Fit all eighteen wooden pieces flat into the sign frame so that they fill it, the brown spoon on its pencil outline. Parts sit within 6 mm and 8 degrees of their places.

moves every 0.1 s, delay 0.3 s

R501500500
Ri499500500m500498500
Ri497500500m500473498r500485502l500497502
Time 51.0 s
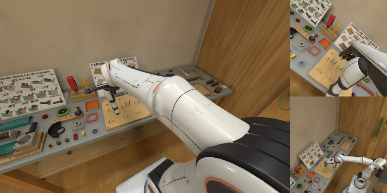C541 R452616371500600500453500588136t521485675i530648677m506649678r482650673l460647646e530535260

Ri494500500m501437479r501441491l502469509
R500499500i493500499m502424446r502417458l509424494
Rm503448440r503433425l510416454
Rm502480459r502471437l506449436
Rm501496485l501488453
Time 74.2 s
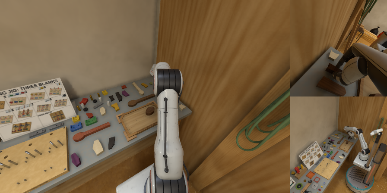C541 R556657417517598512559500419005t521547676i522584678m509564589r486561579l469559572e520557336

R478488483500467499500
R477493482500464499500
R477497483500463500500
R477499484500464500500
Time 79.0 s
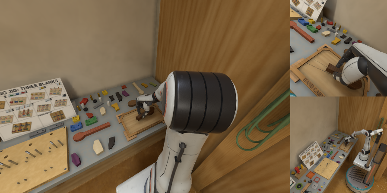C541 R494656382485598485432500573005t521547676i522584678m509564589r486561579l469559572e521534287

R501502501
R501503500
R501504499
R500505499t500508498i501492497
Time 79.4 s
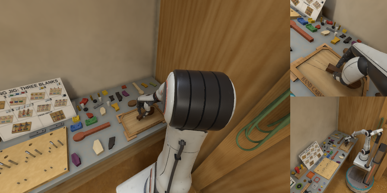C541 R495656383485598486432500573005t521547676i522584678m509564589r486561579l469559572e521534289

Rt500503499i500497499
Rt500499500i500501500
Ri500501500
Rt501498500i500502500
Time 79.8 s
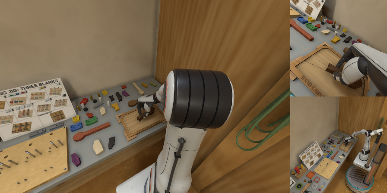C541 R495658383485598486431500573006t521547676i522584678m509564589r486561579l469559572e521534290

Ri500502500
Rt500498500
hold
Ri499502500m500500503r500499502l500499502
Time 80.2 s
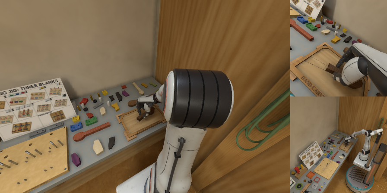C541 R495658383485598486432500573010t521544676i522586678m509564589r486561579l469559572e521534290

Rt500501500m500496506r500495505l501496504
Rm500498510r500497508l501497507
Rt500500501m500500506r500499505l501499504
Rm500500504r500500503l501500503
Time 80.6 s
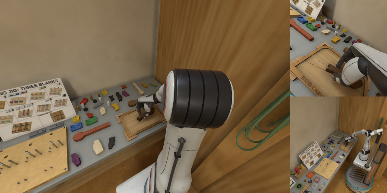C541 R495658383485598486432500573011t521543676i522589678m509562592r486559582l469557574e521534290

Rm500500503r500500503l501500502
Rl500500502
Rm500500503r500500503l500500502
R500500499m499500503r500500503l500500503
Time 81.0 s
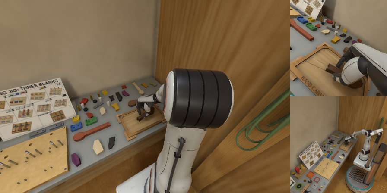C541 R495658383485598486432500573011t521543677i522590678m509560599r486557588l470556580e521534290

Rm499500503r500500503
Rm500501503r500500503l501500503
Rm500501502
Ri501500500m499501502
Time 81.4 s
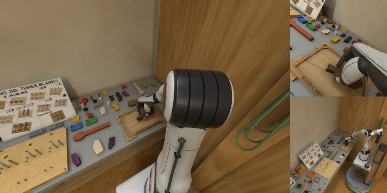C541 R495658383485598486432500573010t521543677i522590678m509560603r486557592l469556583e521534290

R500495499m499501501
R500489499
R506484505
R516482514501502499500
R529486526502504498500t500495500i499504500
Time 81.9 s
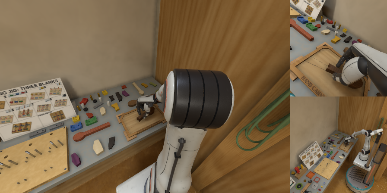C541 R495657382485598486432500573011t521543677i523590678m508562605r486557594l470555585e521534288

R541493536503505497500t500492500i499508500
R548498542503506496500i500507500
R550500544504507495500
R551500545504507494500m499500500
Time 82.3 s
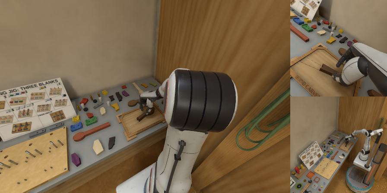C541 R504651391486598489434499576015t521541677i522592678m508562606r486557594l470555585e523535292

R551500545504507494500
R550500544504507494500
R549502543504506494500
R540506535504505495500
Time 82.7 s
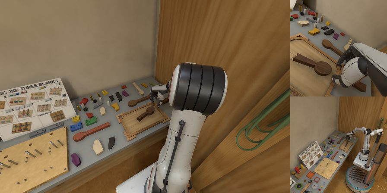C541 R526651410492599494442500582023t521535677i523597678m508562606r486557594l470555585e529539305

R526511523504504496500
R513510512
R504504504502501498500
hold
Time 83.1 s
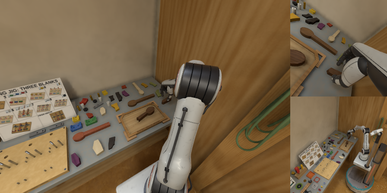C541 R545653427498600498449500586023t521535677i523597678m508562606r486557594l470555585e535544316

R499499499
Rm499500500
R500503499
R499511499
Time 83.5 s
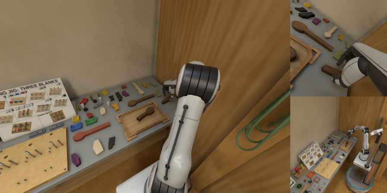C541 R548655429499600500450500587023t521535677i523597678m508562606r486557594l470555585e535545317

R499516499
R499516499501501500500i500500499m499500500
R500512499
R500508499i500501500
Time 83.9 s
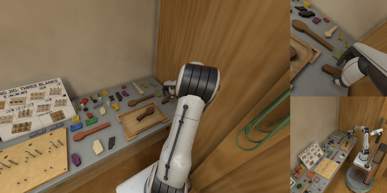C541 R548658429500600500450500587023t521535677i523597678m507562606r486557594l470555585e536546318

R500504499i501501501m499500500
hold
R499500499i501500500m499500500
hold
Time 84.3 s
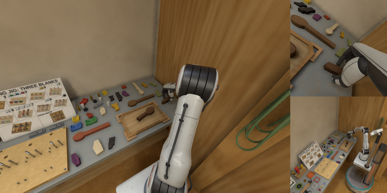C541 R548663429500600501451499587023t521535677i524597678m506562606r486557594l470555585e536547320

Rt500507500i499497500
Ri499498500
Rt500507500i499497500
Rt500506500i500496500
Rt500506500m499500500
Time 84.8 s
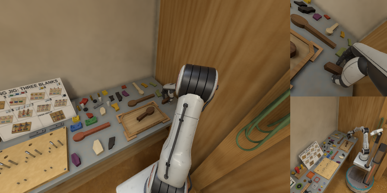C541 R548664429500600501451499587019t521539677i525597678m505562605r486557594l470555585e536547320

Rt500506499i500496499
Rt500506499i500496499
Rt500502499i499499499m500500501
Rt501506498i499495498m501500499r500500498l500500498
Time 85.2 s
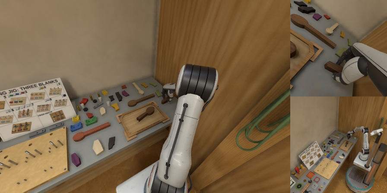C541 R547664429500600501451499587010t521546677i526594679m505561605r486557594l470555585e536547320

Rt501510497i499491498m502499495r500500496l501500496
Rt501511497i499490498r500500496
Rm501500495r500500496l501501496
Rm501500495r500500496l501501496
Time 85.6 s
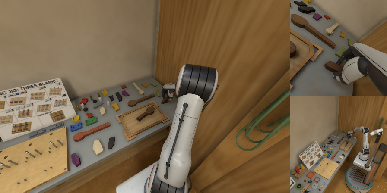C541 R547664429500600501451499587008t521548676i526594678m506561604r486557593l470555584e536547320

Rr500500496
Ri499490497m501500496r500501496l500501497
Rm501500496r500501496l500501497
Rm501500496r499501496l500501497
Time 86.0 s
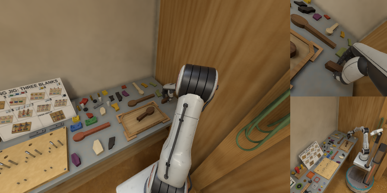C541 R547664429500600501451499587007t521549676i524593678m508561597r486557587l471556578e536547320

R500498498m501501497r499501496l500501497
hold
Rt500510497m500502498r500502498l500501498
hold
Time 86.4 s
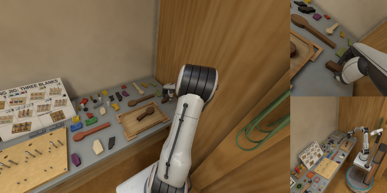C541 R547664429500600501451499587007t521548676i522593678m509561592r486558582l470558574e536547320

hold
R498488498500501500500m500501499r499502499
R496478496500504500500
R489471490500513499500
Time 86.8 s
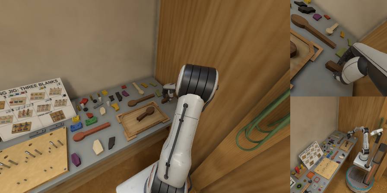C541 R548664429500600501451499587008t520548676i522593678m509563590r486560580l469559572e536547319

R481472483500521499500
R478478481500523500500
R481487483500521500500
R484494486499518499500
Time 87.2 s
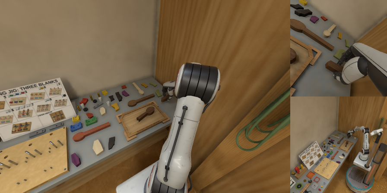C541 R544655426500600500463500593009t520548676i522593678m509564589r485561579l469559572e530540309

R486495487499516499500t500510497
R488497488500514499500
R489497489500513499500
R489498491499512499500
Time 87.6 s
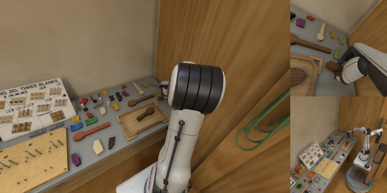C541 R537650419500600500493500600009t520548676i522593678m509564589r485561579l469559572e524536297

R490498492499511500500
R490499491500512500500
R489499490500513500500
R488499489499513499500
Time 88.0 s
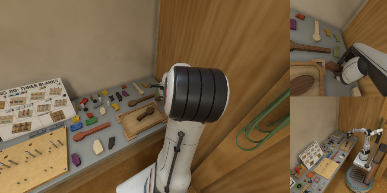C541 R532649415500600500513500599009t519549676i522593678m509564589r485561579l469559572e521534292

R487499489499515499500t500510497
R485500486500518500500
R482500484500521500500
R479499481500525499500
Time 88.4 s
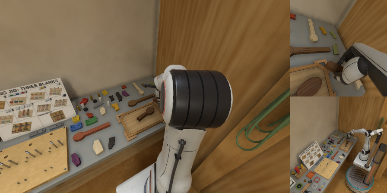C541 R527649411500600500531500595009t519549676i522593678m509564589r485561579l469559572e519534288

R474500477499531499500
R470500474499535500500
R468501473498537500500
R468501472498538500500
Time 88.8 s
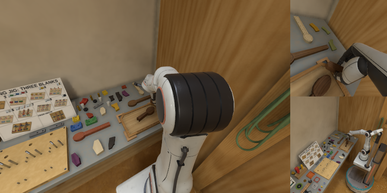C541 R519649404501600502562498578009t518549676i522593678m509564589r485561579l469559572e517534286

R468501472498537500500
R467501471497537501500
R467502470497538502500
R468502471497538502500
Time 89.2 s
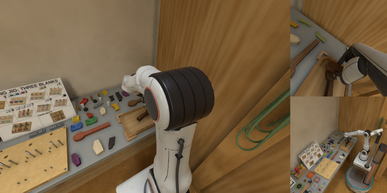C541 R506648393501600503594498534009t518549676i522593678m509564589r485561579l469559572e511535294

R468502471497538502500
R468501471497538502500
R468502471498537502500
R470503473498534502500
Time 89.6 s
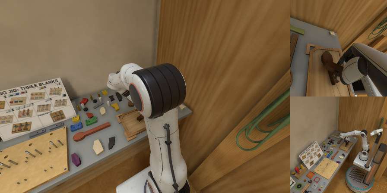C541 R492648381501600502597499478009t518549676i522593678m509564589r485561579l469559572e503539303

R477506478498527502500
R485510486498518502500
R493515493498509502500
R497517497
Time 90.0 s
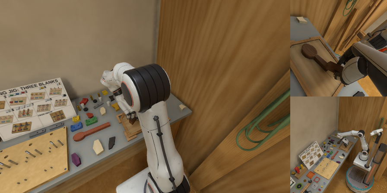C541 R479649370502600501573500432009t518549676i522593678m509564589r485561579l469559572e499542308

R500514498
R500508499
R501503499
hold
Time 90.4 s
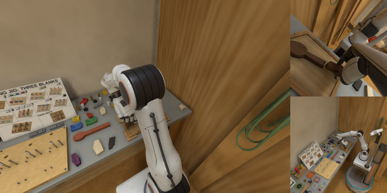C541 R476656367502600500565499424009t518549676i522593678m509564589r485561579l469559572e497544311

hold
R502500501500502501500
R504501502500504501500
R505500503500504501500
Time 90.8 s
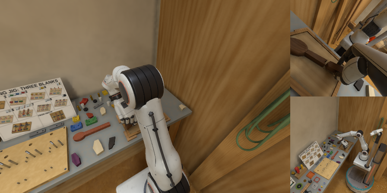C541 R477658367501600500565499424009t518549676i522593678m509564589r485561579l469559572e497544312

R505500503500504501500
R504500502
R503500500500502500500
R502502499
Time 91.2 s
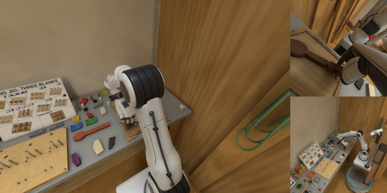C541 R478658368499600500561500421009t518549676i522593678m509564589r485561579l469559572e498544313

R501505499
R500505500
R499503500t500507498i501492498
Rt500502499i500497499
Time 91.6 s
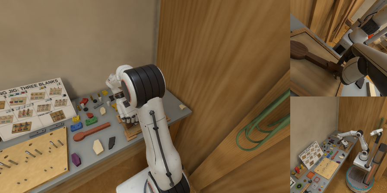C541 R479659369499600499559500419009t518549676i522593678m509564589r485561579l469559572e498545314

Rt500499500i500501500
Rt500499500i500501500
Rt500499500i500502500
Rt500498500i500502500
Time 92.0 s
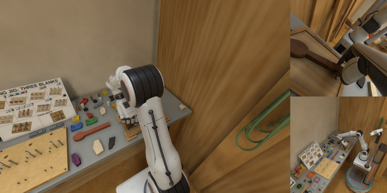C541 R478661369499600499559500419010t518548676i522593677m509564589r485561579l469559572e498545314

Rt500497500i500503500
Rt501496500i500502500m500499502r500499501l500499501
Rt502493500i500500501m500499508r500498506l500498505
Rt503494500i500498500m500499508r501498505
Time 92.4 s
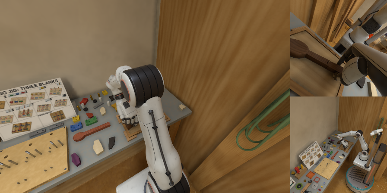C541 R478660369499600499559500419013t518545676i522596678m509564589r485561579l469559572e498545314

Rm500500509r501498509l501498508
Rm500500503r500499507l501500505
Ri499499500m500500503r499499506l500501504
Rm500500503l500500502
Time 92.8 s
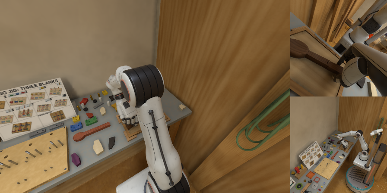C541 R478660369499600499559500419020t520538676i522596678m509562597r486559585l469557577e498545314

Rr500500503
Rm499500503l501499501
Rm499500503l501499501
Rl501499501
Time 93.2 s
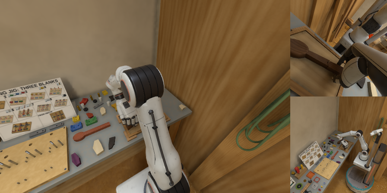C541 R478660369499600499559500419020t521538676i521596678m509562601r486557592l469557582e498545314

R501500499m500500502l501500501
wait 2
R501499500
hold
R501496499
R501490499
R499483498500499500500
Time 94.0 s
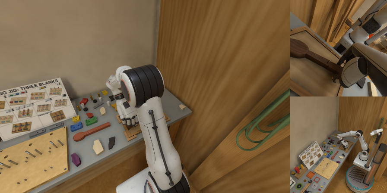C541 R478661369499600499559500419019t521538676i521596678m509561605r486557594l470556584e498545314

R497477495500496500500i501500500
R489480487500487500500t501494500i501505500
R478487475500476500500i500505500
R470495467500468499500
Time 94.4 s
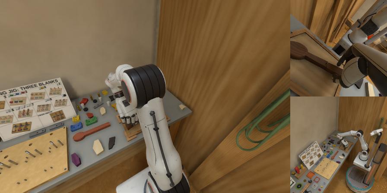C541 R478654368499600499561500421020t521538676i522596678m509562605r486557594l470556584e499543311

R468498465500465499500i499501500
R468500465500465499500
R469501465500465499500
R469505465500466500500
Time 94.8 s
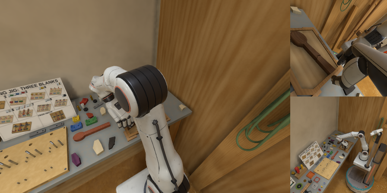C541 R466651356500600499589500454028t521532676i522601678m509562605r486557594l470556584e497539300

R470510467500467500500
R477515473500473500500
R486518484499484501500
R495515493499493501500
